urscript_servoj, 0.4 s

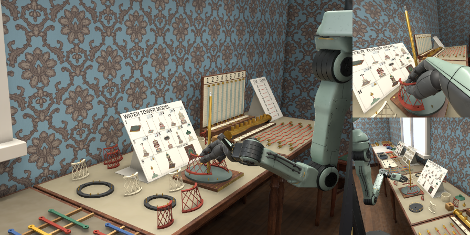R joints -77 -4 123 -72 -97 116, 400 314 871, 72 35 -60, 59 -77 24, 0, tips 19 50 148, 30 70 150, 7 60 148, -14 52 68. Torso joints 528. Base. Camera -655 1229 1348, 79 -58 -22, -59 -81 1
servoj([-1.3355, -0.0693, 2.1405, -1.2515, -1.6983, 2.0211])
rq_move(255)
set_thumb([0.019, 0.050, 0.148])
set_index([0.030, 0.070, 0.150])
set_middle([0.007, 0.060, 0.148])
set_ring([-0.014, 0.052, 0.068])
set_torso([0.528])
set_base([0.000, 0.000, 0.0000])

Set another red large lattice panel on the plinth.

servoj([-1.3263, -0.0930, 2.1253, -1.2466, -1.6893, 2.0671])
set_thumb([0.021, 0.063, 0.143])
set_index([0.029, 0.062, 0.146])
set_middle([0.007, 0.053, 0.144])
set_ring([-0.014, 0.051, 0.068])
